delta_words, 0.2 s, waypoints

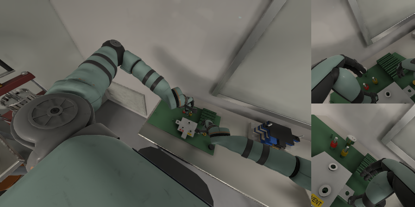R 279 599 253, -14 99 10, 49 -2 87, 48, tips 13 9 104, 18 70 105, 4 70 105. L 184 476 307, 31 94 -17, -50 1 -87, 47, tips 12 -9 104, 18 -69 105, 4 -69 105. Base. Head 33 54. Camera 674, 0 81 59, 100 0 0

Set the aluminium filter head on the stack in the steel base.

R right 0 tipaway 0 open 1t500500500i500500500m500500500 L left 11 down 51 away 5 tipnear 1 ccw 1 tipright 2 close 1t500500500m500500500 B500500500 E500500
